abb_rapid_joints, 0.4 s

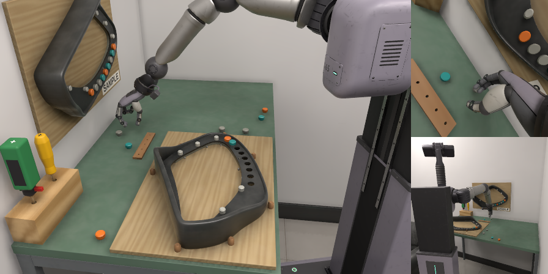R joints 105 28 8 66 -7 -4 -18, 620 -321 54, -1 1 -100, 100 -9 -1, 26, tips 13 20 105, 20 58 105, 6 58 105, -8 34 55. Torso joints 807. Base. Camera 516 745 583, -11 -86 -49, -99 14 -1
MoveAbsJ [105.3,28.4,8.3,66.0,-7.0,-4.0,-18.1], vmax, fine, tool0;
g_MoveTo 25.8;
Set_thumb [12.6,19.9,104.5];
Set_index [20.0,58.2,105.2];
Set_middle [5.7,58.5,105.3];
Set_ring [-8.3,33.7,55.2];
Set_torso [806.6];
Set_base [0.0,0.0,0.0];

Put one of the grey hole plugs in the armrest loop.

MoveAbsJ [91.6,18.9,1.0,41.0,2.1,-13.5,-5.4], vmax, fine, tool0;
g_MoveTo 25.7;
Set_thumb [12.8,19.5,104.6];
Set_index [20.0,58.0,105.1];
Set_middle [5.7,58.4,105.3];
Set_ring [-8.3,33.7,55.3];
Set_base [-0.1,0.0,0.0];
